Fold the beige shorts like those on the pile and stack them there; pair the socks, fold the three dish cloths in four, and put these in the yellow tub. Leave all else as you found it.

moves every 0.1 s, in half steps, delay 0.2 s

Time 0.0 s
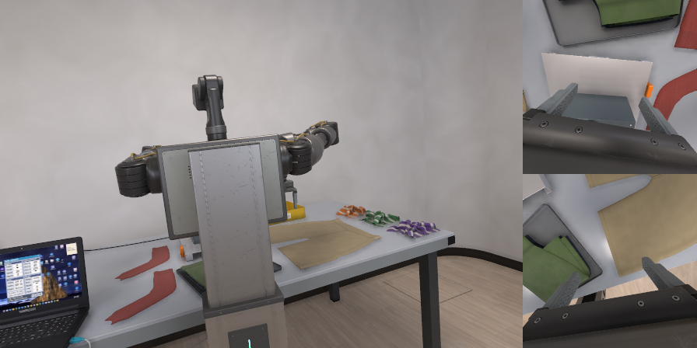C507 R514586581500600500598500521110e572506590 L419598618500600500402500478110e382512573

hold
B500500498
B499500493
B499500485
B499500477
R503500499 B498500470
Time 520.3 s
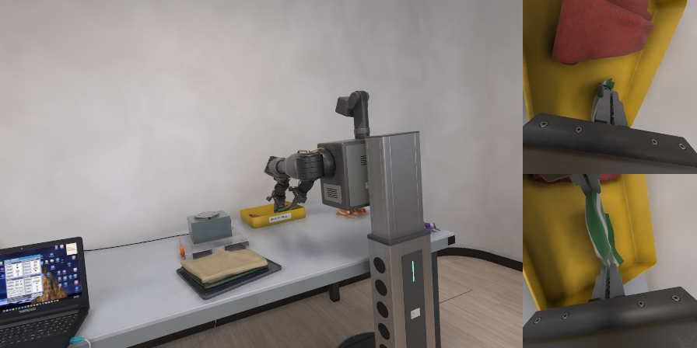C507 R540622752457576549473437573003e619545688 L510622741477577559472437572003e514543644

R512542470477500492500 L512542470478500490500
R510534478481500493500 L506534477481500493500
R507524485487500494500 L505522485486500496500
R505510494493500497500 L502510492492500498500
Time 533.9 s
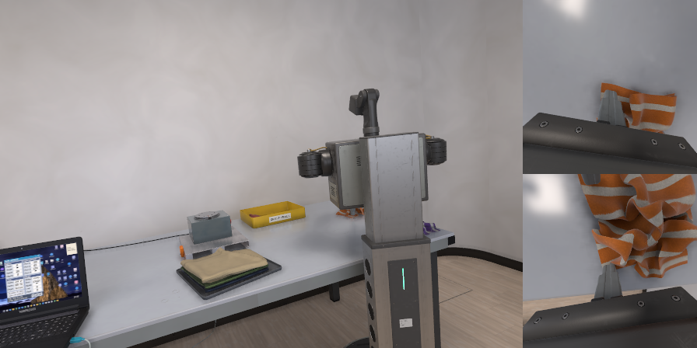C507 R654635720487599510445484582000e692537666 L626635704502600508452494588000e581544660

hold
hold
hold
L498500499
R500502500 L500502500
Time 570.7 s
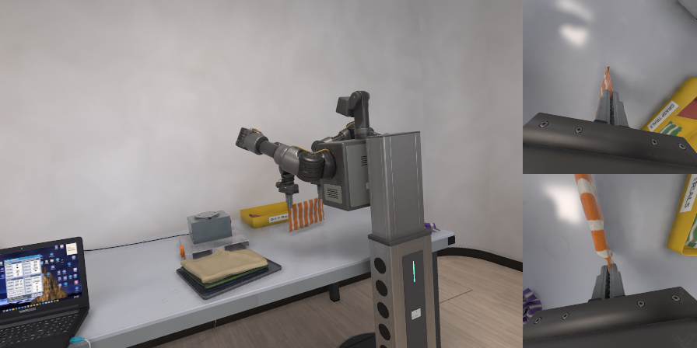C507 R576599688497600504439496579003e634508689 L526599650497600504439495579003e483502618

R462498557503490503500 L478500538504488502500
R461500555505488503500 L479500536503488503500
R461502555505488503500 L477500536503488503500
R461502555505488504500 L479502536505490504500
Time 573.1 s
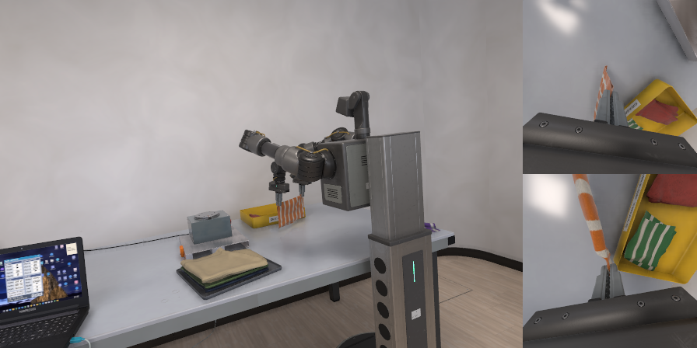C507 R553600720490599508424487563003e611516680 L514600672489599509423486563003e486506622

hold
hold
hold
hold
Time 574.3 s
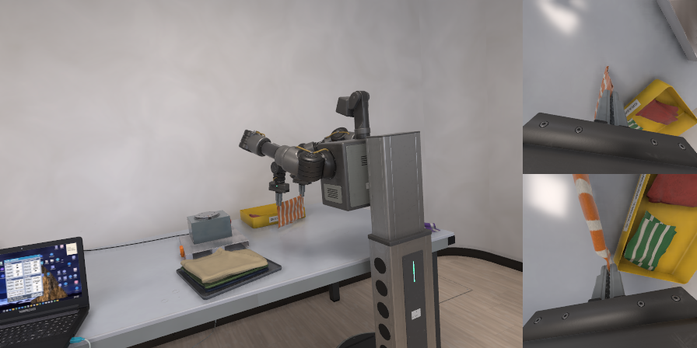C507 R553600720490599508424487563003e611516680 L514600672489599509423486563003e486506622

R527534475505498504500 L528534478505500504500
R530536474504498506500 L530536474505500504500
R530534474504500506500 L532536473504500506500
R531536472506500507500 L532536473504500506500
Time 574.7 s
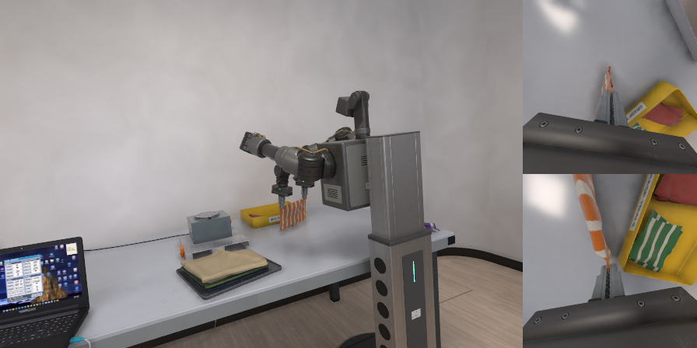C507 R557605716488599510423484562003e619516685 L517605669487599510423484562003e487509624

R532538473506500507500 L532536473504500506500e526518525
R532536473506500507500 L532536473506500507500e528518526
R532534473504500506500 L531534475506500507500e534516527
R532534473506500507500 L532536473506500507500
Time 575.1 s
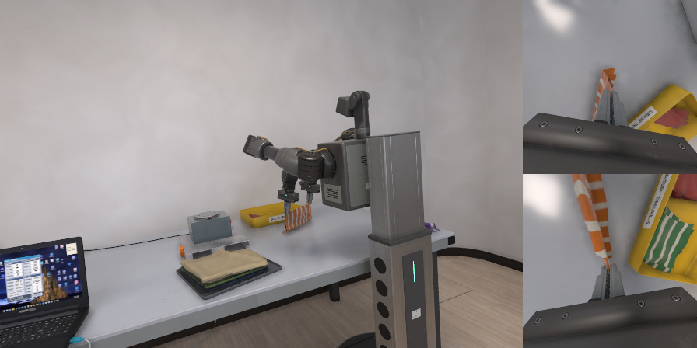C507 R563613711483598514424478562003e629518690 L524612663484598513424479562003e491513628

R531536475505500509500 L530534474506500507500
R531536475505500509500 L531536475507500508500
R531538475506500507500 L531536475507500508500
R530536474506500507500 L532536473506502507500
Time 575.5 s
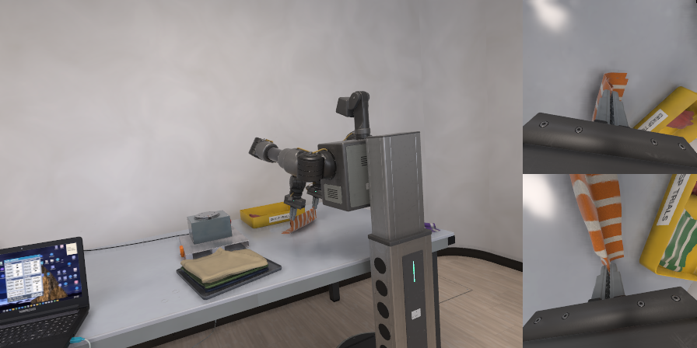C507 R569619706478596518426472561003e638522694 L530620658479596517425473561003e498517634

R531536472506500507500 L531536472506500507500
R532536473506500507500e527522508 L530536474506500507500
R532536473506500507500 L532536473506500507500e574524530
R534534474506500507500 L533534471506500507500e586512529
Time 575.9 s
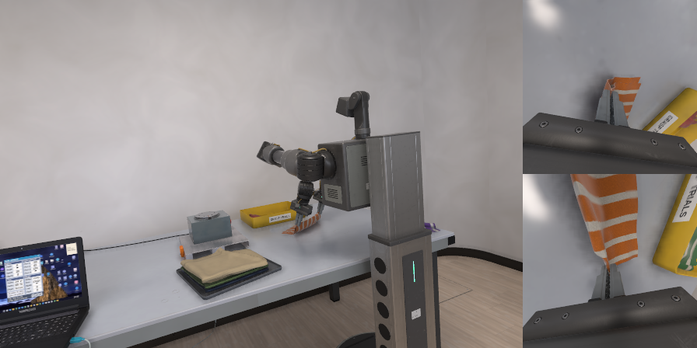C507 R575627701473594521427466560003e644528696 L536627653474594522427466560003e508524641

R534532474505500504500 L534530474504500506500e584518524
R526524477503500503500 L527522480503500503500e559522514
R519518482 L518518484
R509508491502500501500 L507510490502500501500
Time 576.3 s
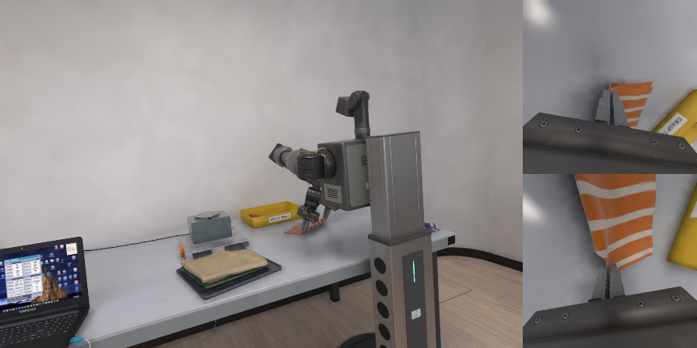C507 R582634696469592525429460558003e650532698 L543634648470592525429461558003e523528646

L503504495
R500500500
hold
hold
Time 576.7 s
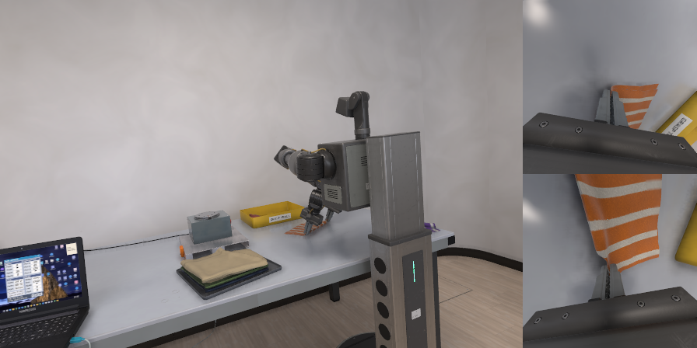C507 R584636693468591526429459558003e651535698 L545636646469591526429459558003e529531647

hold
R500500500500500500517 L500498500500500500517
hold
hold
L500500500
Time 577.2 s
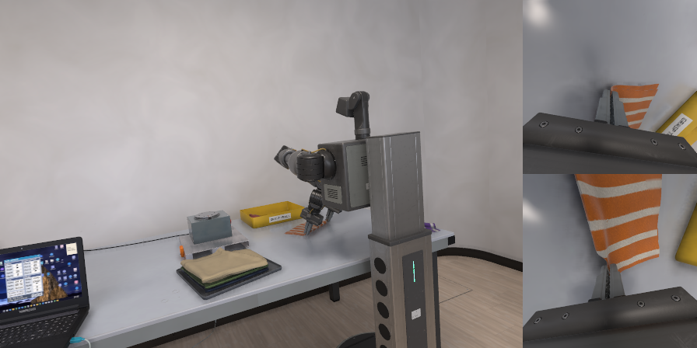C507 R584636694468591526429459558003e651535698 L545636646469591526429459558005e529531647

hold
hold
R504490495 L504492495
R509478491 L509480491
R511466490 L511468490498500499500
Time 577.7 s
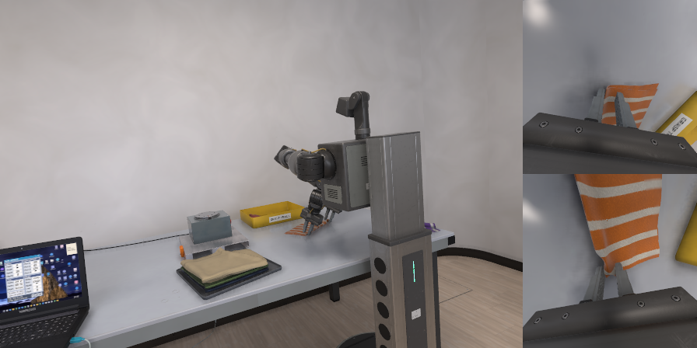C507 R585636693468591526429459558020e652534698 L546636645469591526429459558020e529531647

R510458492497498497500 L509460491495498497500
R503456497490498489500 L503458497491498491500
R495456502486500483500 L497458503488500483500
R491466505486500483500 L493466506486500483500
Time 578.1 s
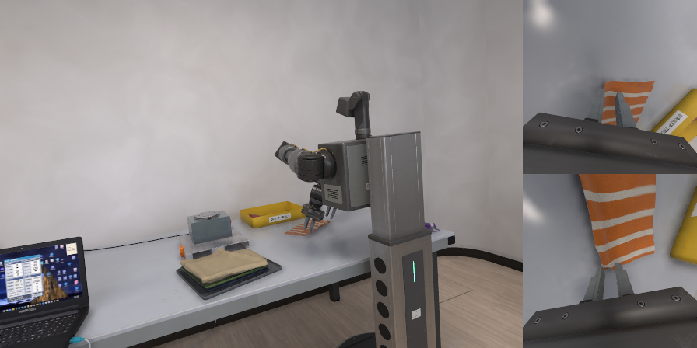C507 R587629692469592524428461558020e653530698 L548629644470592524428462558020e529526647

R492476503491500487500 L491474505489500486500
R497486503494500493500
L501494503
hold
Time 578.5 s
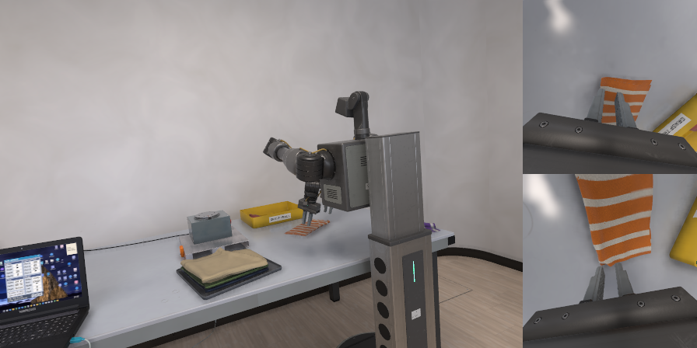C507 R585623692479596517425473561020e649522696 L546623645480597516425474561020e516518643

hold
hold
R500498496496506498536 L490498508497508497536
R504496491493514497500 L481494518494516495500
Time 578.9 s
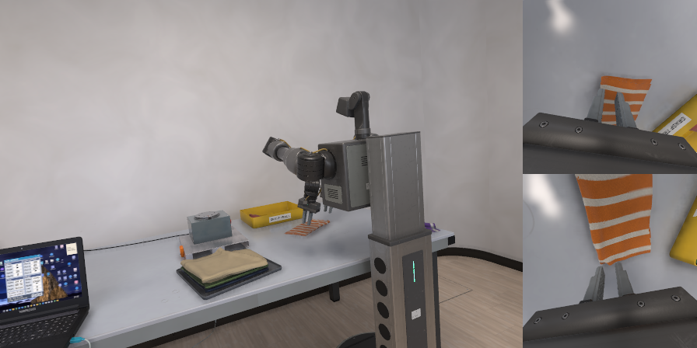C507 R585623693480597516425474561020e649521696 L546623645480597516425474561020e514518642

R506494487489524495500e488488497 L469492528492522494500
R504492482487528494500 L465492532489528490500
R505490480485530493500 L463492536487532490500
R507492479483532494500 L470492537487532490500
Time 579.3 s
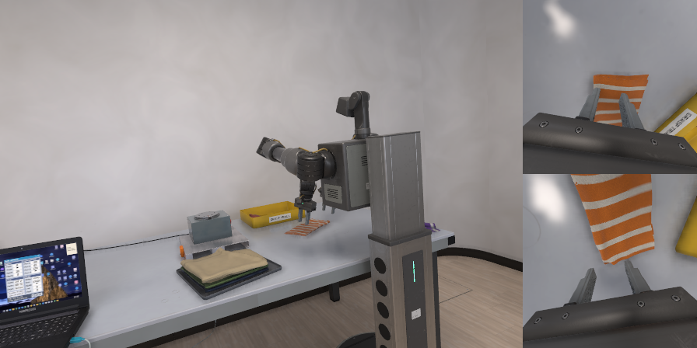C507 R586622691484598513432479570057e647521696 L542622649485598514432480570043e506517639

R507492481483532494500 L474492537487532490500e461494475
R509494480483532494500 L478492538487532490500e474492481
R506496478485530495500 L482494538489532490500
R505498476485530495500 L487496538488532492500
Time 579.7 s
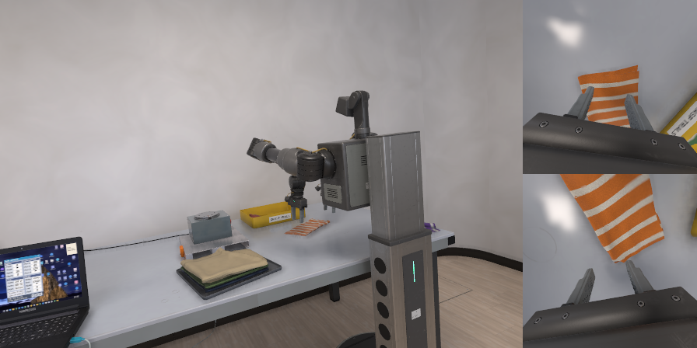C507 R587620687490599505449491585056e646520696 L536620656495600506448492585056e494517632

R502498477490532498500 L489496539492534494500
R498498475495534502500 L494498541496534498500
R493498472498536504500 L498498543500536500500
R487498470499536506500 L499498544500536500500
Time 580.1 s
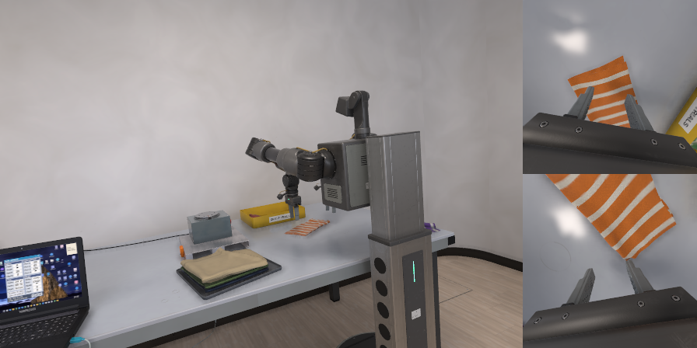C507 R588620682492600498469499595056e646521696 L533619664501600500469500595056e493516631

R482498467499534506500e484504497 L499498544500536500500
R475498469499534506500e478498494 L499498544502534501500
R473498472500536504500e474502494 L503498541502534501500
R473500477500536504500e472506494 L506500536502536501500
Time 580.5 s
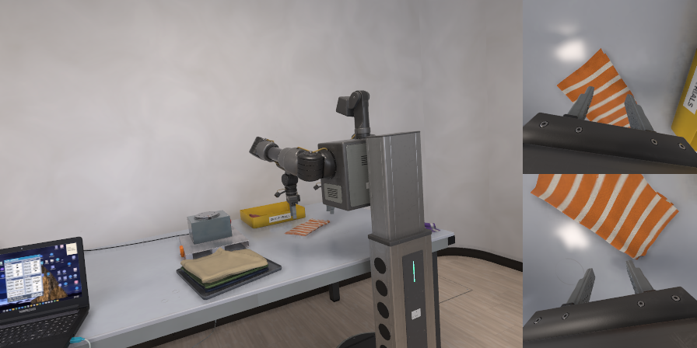C507 R585619676488599500493499600056e645522696 L533619673500600499494501600056e498516634

R472500485500536504500 L507498532500536500500
R471502491499534506500 L509502528500536500500
R468502492502534505500 L512502527500534500500e520514514
R468504492502534505500 L513504524502534501500
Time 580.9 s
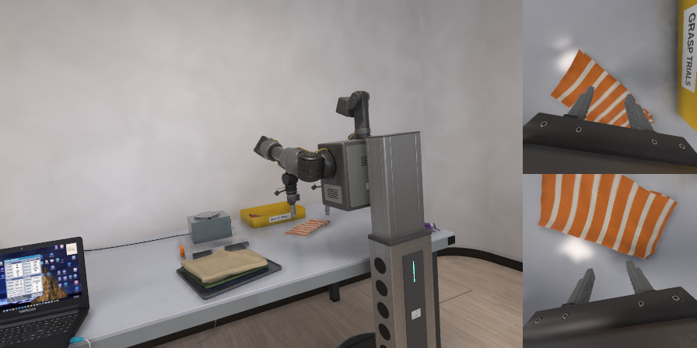C507 R580619672485599504519499598056e639523694 L534619680500600499519501598056e503516637

R464504492502536505500 L516504523503536499500
R463506494502536505500 L517506521500536500500
R461506493502536505500 L521506521500534500500
R464508492502534505500 L525508518500534500500e523520513
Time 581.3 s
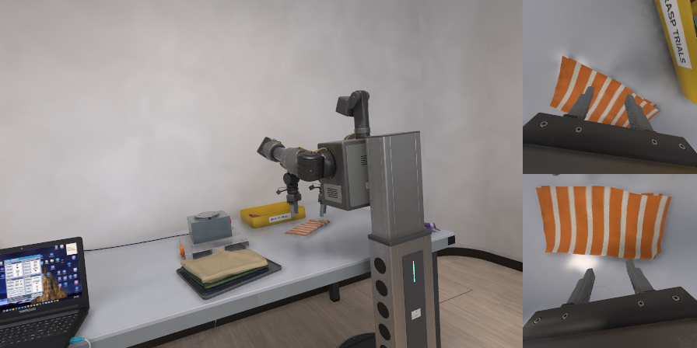C507 R573620671483598508542499591056e633525693 L537620685500600500543500590056e508518639

R469506495503528503500 L518506513500528500500e514518509
R478504496501518503500 L512506508500520500500e511510505
R487502499502510501500 Le510498502
L504500502
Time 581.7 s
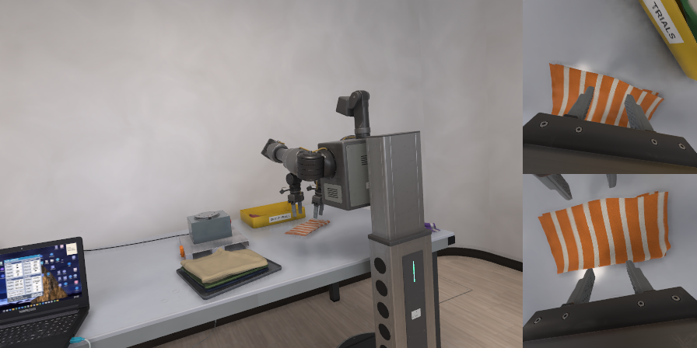C507 R566621669483598514561500579056e625527690 L541621688500600499561500579056e512520642

hold
hold
hold
hold
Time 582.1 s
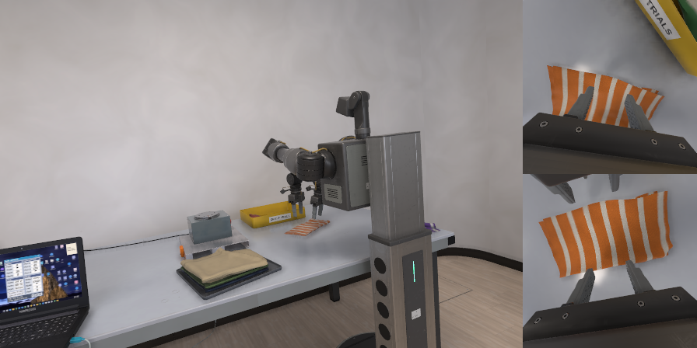C507 R565622669483597515563499578056e623528689 L541621689500600500563500578056e514520642

R500510500 L501510498
R500522500 L503522497
R501536503 L506538496500502500500
R501542503 L508546497
R501546503499500502500 L509550495
R501546503e499530502 L508546497
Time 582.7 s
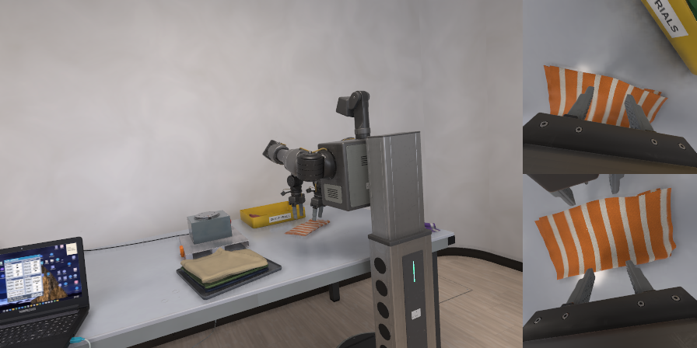C507 R565625669483597515563499578056e623531689 L542625688500600500563500578056e514523643

R501538503e498524499 L505538498e498540504
R500524500 L505528498e495536502
R500512500
L501506498
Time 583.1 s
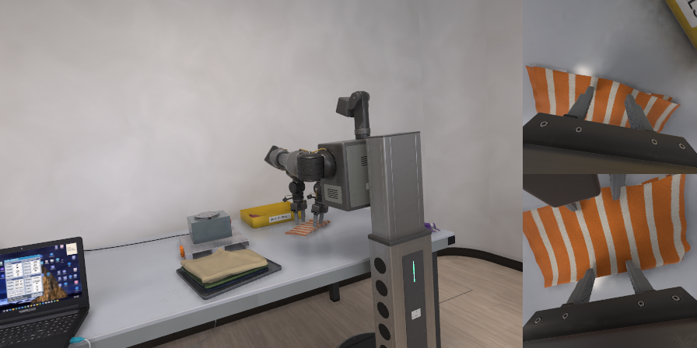C507 R565634670482597514563500578056e622537689 L543635688500600500564500577056e516531644

hold
hold
hold
hold
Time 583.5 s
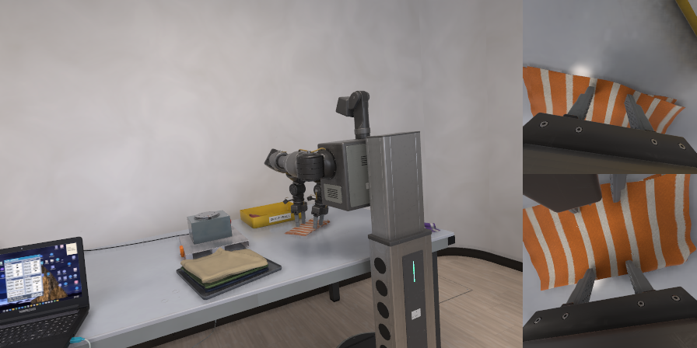C507 R565636670482597514563500578056e622539689 L544637688500600500564500577056e515534644

R500506500 L500504500
R500510500 L500510500
R500514500 L500516500
R498514499 L500516500502498501500
R498512499 L500514500
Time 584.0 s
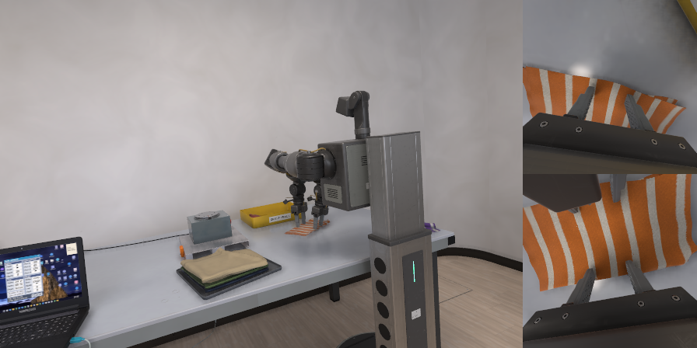C507 R565637670482597514563500578056e622540689 L544638688500600500564500577056e515534644

hold
R499508502 L500510500
hold
L500508500499500497500
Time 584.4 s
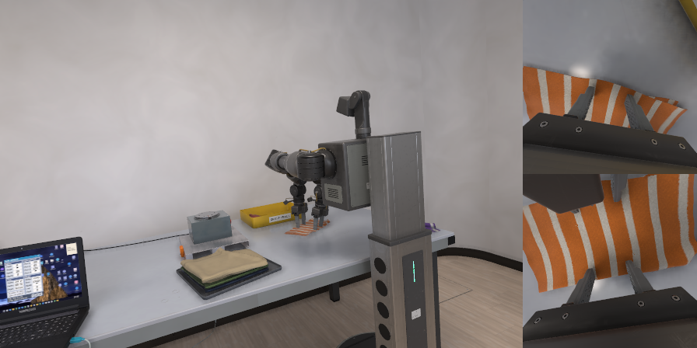C507 R565638670482597515563500578056e622541689 L544638688499600501563500578056e516535644

hold
hold
R500506500498500499490 L500510500500500500490
R500506500498500499490 L500508500500500500490
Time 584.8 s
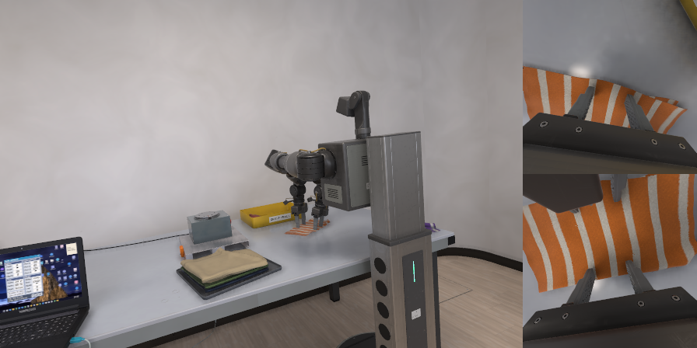C507 R565638670482597514563500578056e622541689 L544638688500600501563500578056e515535644

R499508502500500500490 L500508500498500499490
R499506502500500500490 L500508500499500497490
R500506500500500500490 L500508500501500498490
R499508502500500500490 L498508499500500500490
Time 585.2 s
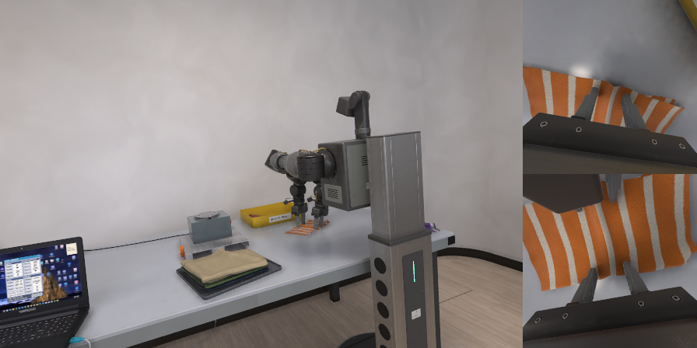C507 R565638670482597514563500578047e622541689 L544638688500600500563500578037e515535644

L500508500500500500490
R501506503498500499490 L499508502498500499490
R501506503498500499490 L499508502498500499490
R500506500500500500490 L499508502500500500491
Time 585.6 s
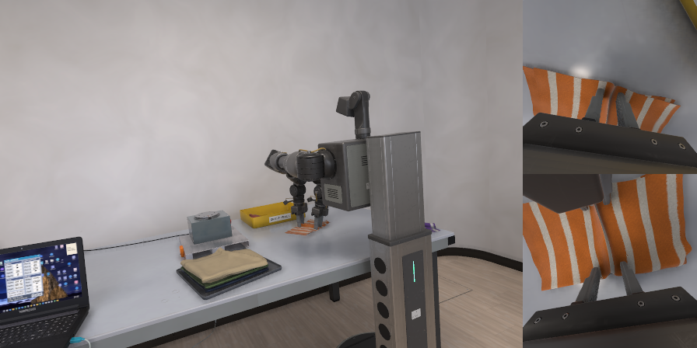C507 R565638670482597515563500578037e622541689 L544638688500600501563500578024e515535644

R500508500500500500490 L500508500500500500493
R502508501501500498491
R502506501499500497491 L500508500500500500495
R501506503501500498495
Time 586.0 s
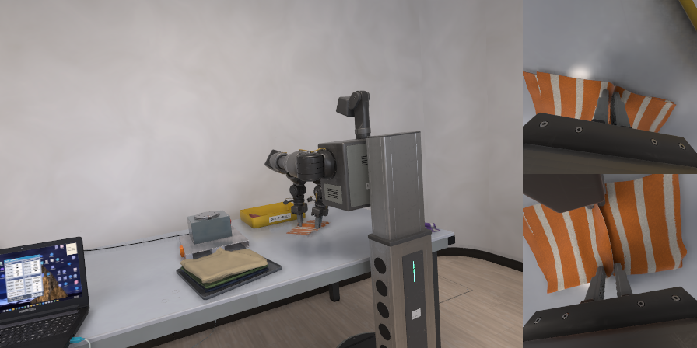C507 R565638670482597514563500578018e622541689 L544638688500600501563500578007e515535644

R501508503500500500500
hold
hold
R502506501 L500510500
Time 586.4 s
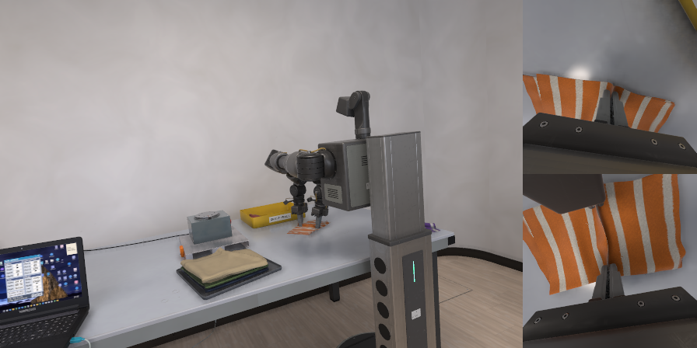C507 R565638670482597515563500578002e622541689 L544638688499600501563500578003e515535644

hold
L500508500
R499508502
hold
hold
R502506501
hold
hold
R500508500
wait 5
R502506501
hold
hold
R500508500
hold
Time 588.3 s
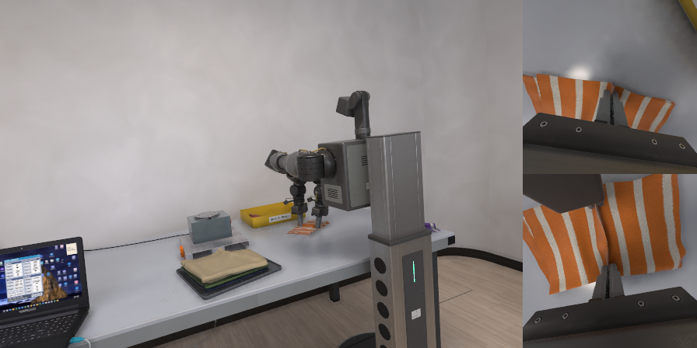C507 R565638670482597515563500578002e622541689 L544638688499600501563500578003e515535644

hold
hold
hold
L500510500
hold
L500508500
hold
hold
R502506501
hold
R499508502
hold
hold
R500506500
hold
L500510500
R502508501
L500508500
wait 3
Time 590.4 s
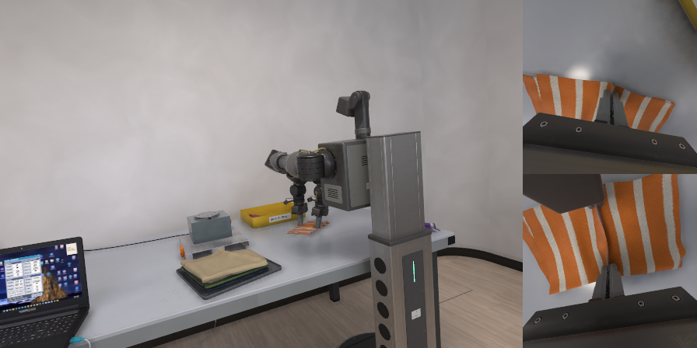C507 R565638670482597515563500578002e622541689 L544638688499600501563500578003e515535644

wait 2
L500500500497500497500
L500500500494500493500
L500498500492500490500
L501494498488500488500
L504492495489500486500
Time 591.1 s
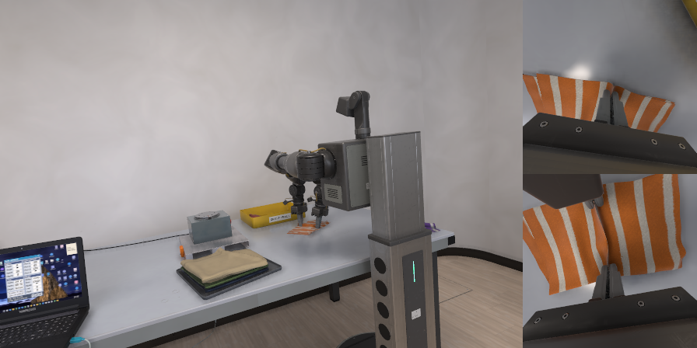C507 R565638670482597514563500578002e622541689 L544638688502600499563500578003e515535644

L509496495489500486500
L510498493489500486500
L512498492490500489500
L510500492492500490500
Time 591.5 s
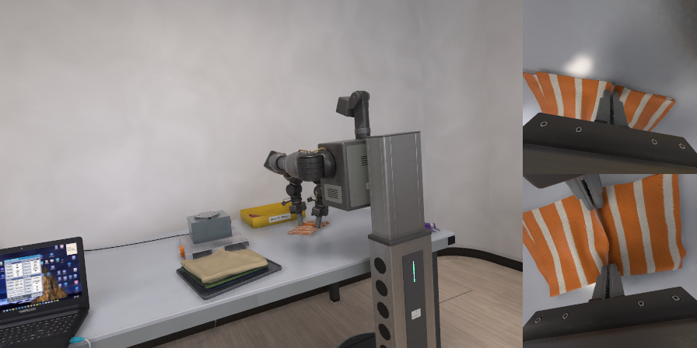C507 R565638670482597514563500578002e622541689 L545637686513599490563500578003e514536644

L508502493494500493500
L503502497495500496500
hold
L500500500
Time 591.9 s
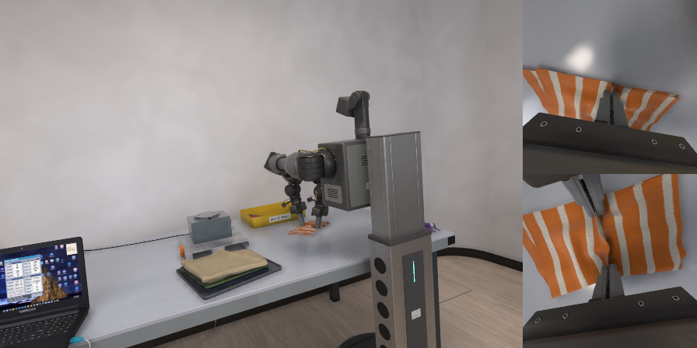C507 R565638670482597514563500578002e622541689 L547637685518597486563500578003e514537644

hold
hold
L500502500
L502506501
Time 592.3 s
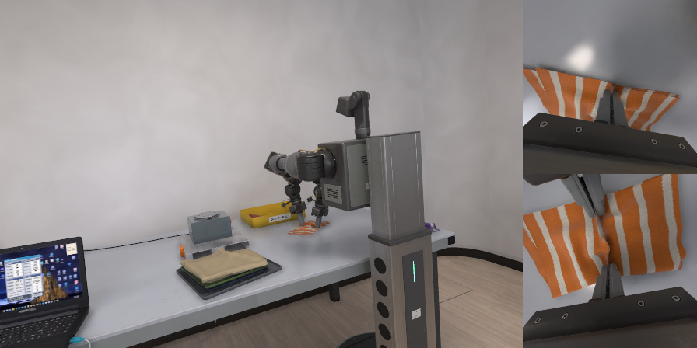C507 R565638670482597514563500578002e622541689 L547637685518597485563500578003e514538644

L502512501502500501500
L502512501
L500512500
L500508500
L500506500
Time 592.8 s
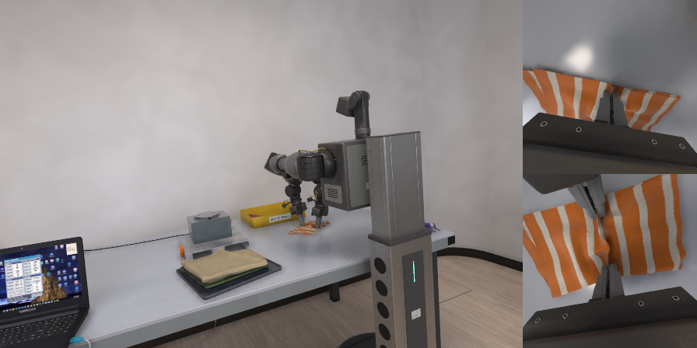C507 R565638670482597514563500578002e622541689 L547638685518597486563500578003e514538644

L500504500
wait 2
L500504500500500500538
L500504496
L500504491
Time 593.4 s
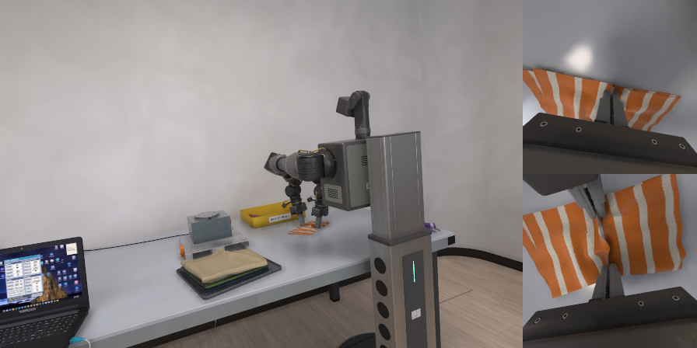C507 R565638670482597515563500578002e622541689 L547638685518597486563500578003e514538644

L500504485
L500504480
L500504480
L499504482
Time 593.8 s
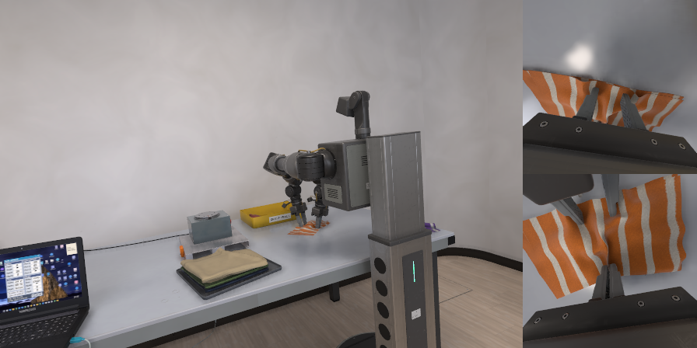C507 R565638670482597514563500578002e622541689 L547638683517598486563500578040e512538643

L500504485
L501502489
hold
hold
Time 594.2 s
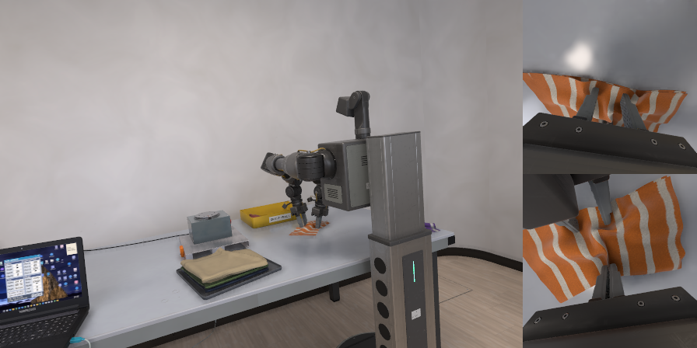C507 R565638670482597514563500578002e622541689 L547638680517598487563499578040e509538642

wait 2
L498504504
L496504509
L493506515
L492506518497500501500
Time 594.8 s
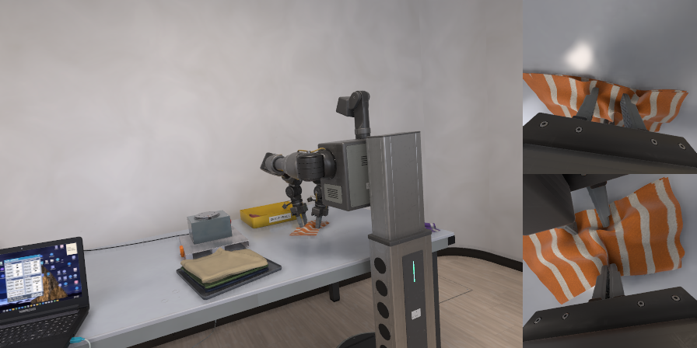C507 R565638670482597514563500578002e622541689 L547638679518597486563500578040e509538642

L492508518
L492508518
L491508520
L490508522
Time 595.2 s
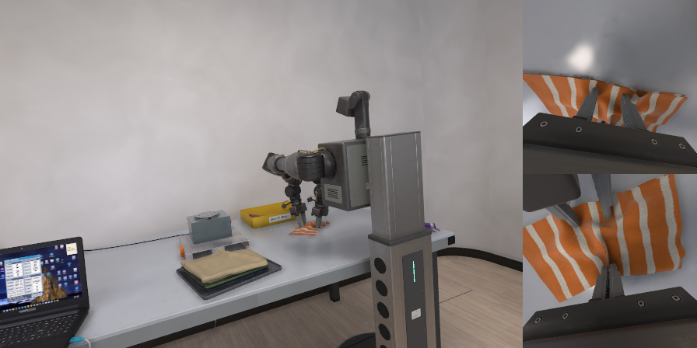C507 R565638670482597515563500578002e622541689 L546638683517597485563501578040e512538643

L490508522
L492508518
L492508516
L494508513
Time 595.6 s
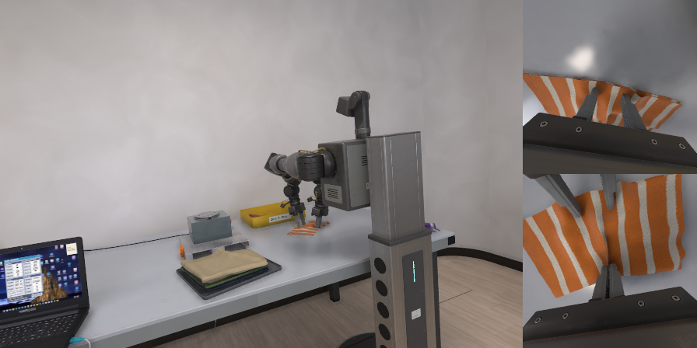C507 R565638670482597515563500578002e622541689 L545638686517597485563501578040e515539644

hold
L496508505
hold
hold
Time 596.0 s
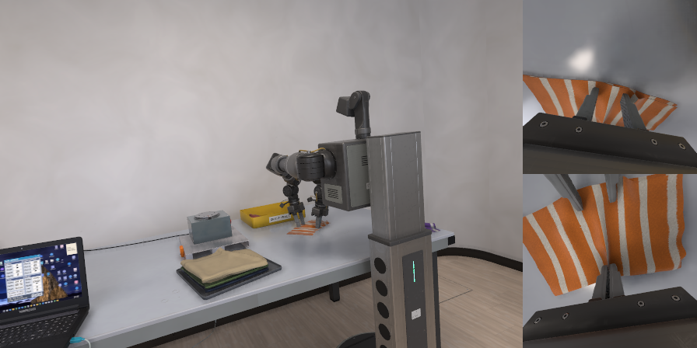C507 R565638670482597515563500578002e622541689 L544638688518597485563501577040e517539645

hold
L496510505
L497514503
L497516503502500501500
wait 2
L496514505
hold
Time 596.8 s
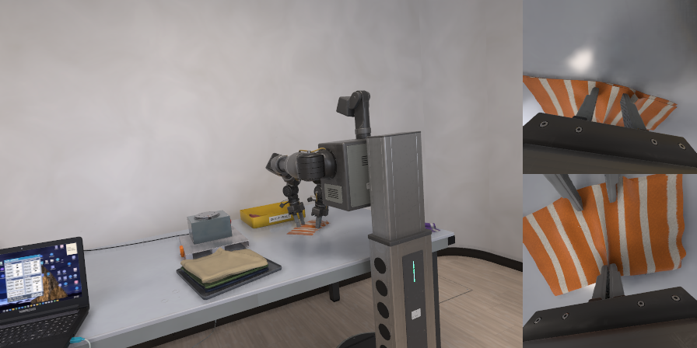C507 R565638670482597515563500578002e622541689 L544638688518597486563500577040e516539644

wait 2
L496514505501500503490
L496514505501500503490
L496514505500500500490
L497516503500500500490
